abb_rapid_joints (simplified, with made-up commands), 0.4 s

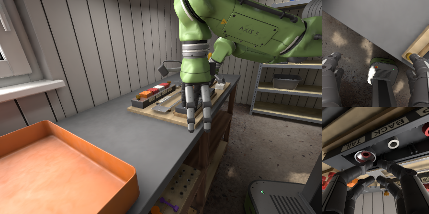R joints -17 1 20 84 115 110 116, 557 -179 920, 35 -40 -85, 75 66 0, 7, tips 18 -12 146, 18 11 146, -18 9 147, -18 -9 147. L joints 2 33 3 75 122 145 -142, 599 217 968, -1 0 -100, 14 -99 0, 126, tips 18 74 147, 18 -74 147, -18 -74 147, -18 74 147. Torso joints 813. Base. Camera 614 591 1152, 18 -90 -40, -98 -17 -6
T_ROB_R: MoveAbsJ [-17.1,1.2,20.4,83.6,115.4,109.9,116.4], v10, fine, tool0;
T_ROB_R: g_MoveTo 6.6;
T_ROB_R: Set_thumb [18.4,-11.5,146.4];
T_ROB_R: Set_index [18.4,11.1,146.3];
T_ROB_R: Set_middle [-18.4,9.5,146.8];
T_ROB_R: Set_ring [-18.4,-9.5,146.8];
T_ROB_L: MoveAbsJ [2.2,33.3,2.5,75.4,122.1,145.1,-141.8], v10, fine, tool0;
T_ROB_L: g_MoveTo 126.1;
T_ROB_L: Set_thumb [18.4,74.0,146.6];
T_ROB_L: Set_index [18.4,-74.1,146.5];
T_ROB_L: Set_middle [-18.4,-74.1,146.5];
T_ROB_L: Set_ring [-18.4,74.1,146.5];
Set_torso [813.5];
Set_base [0.0,0.0,0.0];

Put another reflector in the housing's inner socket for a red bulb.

T_ROB_R: MoveAbsJ [-9.7,6.6,21.4,79.9,115.9,111.5,111.1], v200, fine, tool0;
T_ROB_R: g_MoveTo 8.4;
T_ROB_R: Set_thumb [18.4,-12.4,146.4];
T_ROB_R: Set_index [18.4,12.3,146.3];
T_ROB_R: Set_middle [-18.4,12.5,146.8];
T_ROB_R: Set_ring [-18.4,-12.5,146.8];
T_ROB_L: MoveAbsJ [2.1,33.5,2.4,75.3,122.2,145.0,-141.7], v10, fine, tool0;
